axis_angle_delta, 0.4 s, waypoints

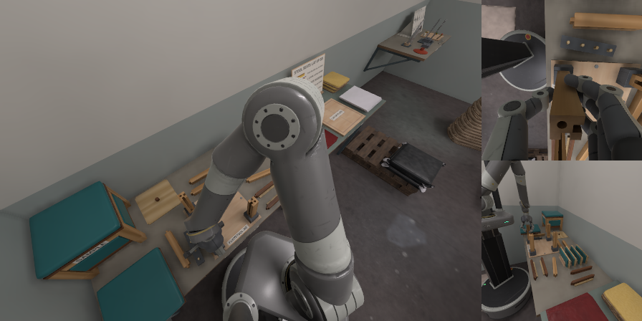R 98 333 173, 0 1 -100, 51 86 1, 28, tips 0 -23 175, 30 13 175, 0 28 179, -30 12 175. Base. Head 19 55. Camera 9 180 962, 55 18 -82, 32 -95 0

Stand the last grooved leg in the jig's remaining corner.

position: 0.0 -0.1 -0.5; rotation: -0.55 -0.80 -0.22 0.1; gripper: 1.3; thumb: 0.0 0.7 -0.2; index: 0.0 -0.1 -0.1; middle: 0.0 -1.0 -0.2; ring: 0.0 -0.1 -0.1
base: 0.0 0.0 0.0
